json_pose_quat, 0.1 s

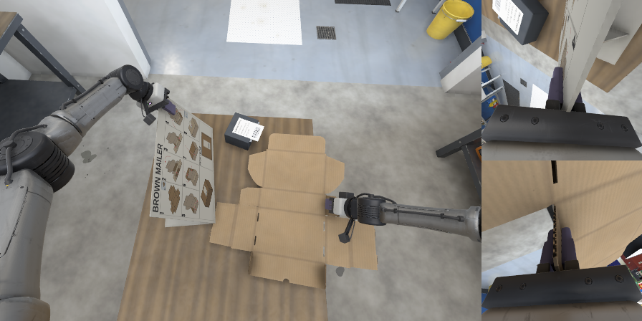R 390 -315 873, 27 31 -91, -4 95 31, 5. L 663 277 1020, 6 -50 -87, -11 86 -50, 3. Base. Head 3 68. Camera 218 3 1669, 38 2 -93, 6 -100 0
{"right": {"position": [0.390, -0.315, 0.873], "rotation": [0.137, -0.001, 0.978, 0.159], "gripper": 0.005}, "left": {"position": [0.663, 0.277, 1.020], "rotation": [0.016, -0.061, 0.964, -0.258], "gripper": 0.003}, "base": [0.000, 0.000, 0.000], "head": [0.058, 1.183]}

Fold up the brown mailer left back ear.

{"right": {"position": [0.405, -0.292, 0.874], "rotation": [0.154, -0.039, 0.969, 0.192], "gripper": 0.000}, "left": {"position": [0.652, 0.259, 0.998], "rotation": [0.008, -0.031, 0.963, -0.268], "gripper": 0.000}}
